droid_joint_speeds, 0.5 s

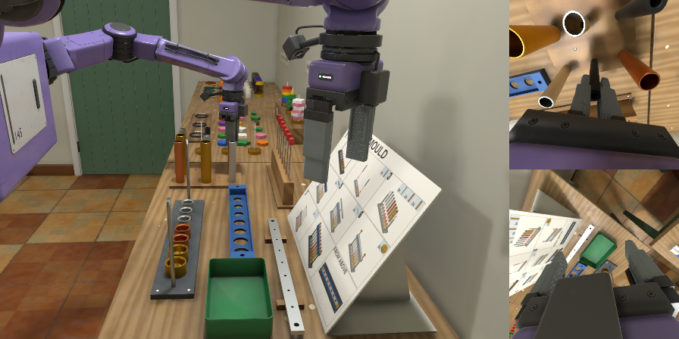R joints 135 31 32 62 104 104 -153, 602 -349 329, 0 0 -100, -77 -64 0, 94. L joints 108 57 56 75 -49 -90 9, 567 428 128, 0 0 -100, 51 86 0, 16. Torso joints 760. Base. Camera 408 -809 498, 17 92 -35, 98 -18 2

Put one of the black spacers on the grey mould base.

[0.00, 0.00, 0.00, 0.01, 0.00, -0.01, 0.01, 0.00, 0.24, 0.01, 0.01, 0.03, 0.17, -0.31, 0.14, 0.91, 0.002, 0.000, 0.000, 0.000]
